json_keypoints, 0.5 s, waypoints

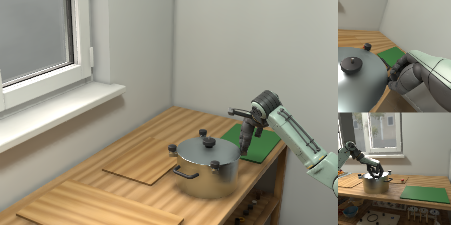R 470 -34 938, 18 0 -98, 58 -81 11, 22, tips 19 35 148, 31 76 151, 8 76 149, -13 52 68. Base. Camera -448 1210 1662, 67 -64 -37, -68 -73 2
{"arm": {"points": [448.2, -34.4, 1056.0, 458.4, -17.2, 935.8, 482.5, -50.9, 940.3], "thumb": [19.2, 35.3, 148.1], "index": [31.0, 76.1, 150.6], "middle": [8.0, 76.1, 149.4], "ring": [-13.3, 51.8, 67.9]}, "base": [0.0, 0.0, 0.000]}

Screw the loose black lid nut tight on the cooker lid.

{"arm": {"points": [444.9, -25.6, 1056.0, 467.9, -20.1, 937.5, 473.5, -46.4, 940.5], "thumb": [20.8, 43.6, 145.6], "index": [29.9, 69.7, 148.0], "middle": [8.0, 72.5, 148.4], "ring": [-13.3, 52.0, 67.9]}, "base": [0.1, 0.0, 0.000]}
